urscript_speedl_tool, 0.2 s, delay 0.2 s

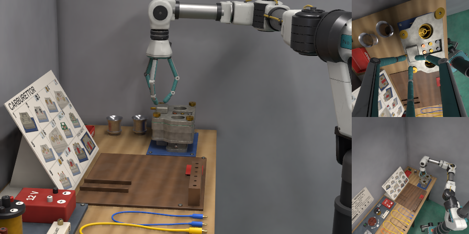R -47 492 1882, 0 100 0, 65 0 -76, 31, tips 0 -21 199, 19 10 199, -19 12 199. Base. Camera 644, 1 28 96, 100 -2 0

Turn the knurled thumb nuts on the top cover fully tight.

speedl(in_tool([-0.069, 0.024, 0.036, 0.00, 0.00, -0.93]), a=5)
rq_move(210)
set_thumb([0.000, 0.000, 0.000])
set_index([0.000, 0.000, 0.000])
set_middle([0.000, 0.000, 0.000])
set_base([0.000, 0.000, 0.00])
